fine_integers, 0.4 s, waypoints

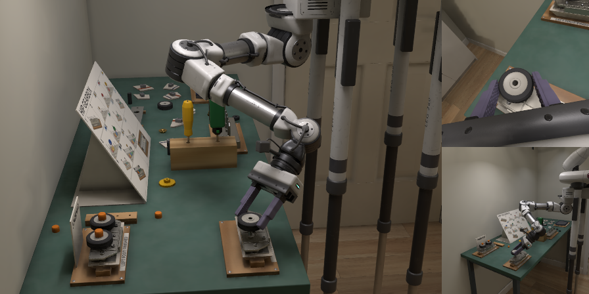R 408 547 99, 60 49 -63, 63 -77 0, 55. Base. Camera 551 1685 781, -6 -91 -41, -100 8 -1
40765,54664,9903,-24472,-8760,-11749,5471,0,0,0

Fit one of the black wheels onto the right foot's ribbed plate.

40713,54589,8864,-24513,-8704,-11729,4473,2,0,0
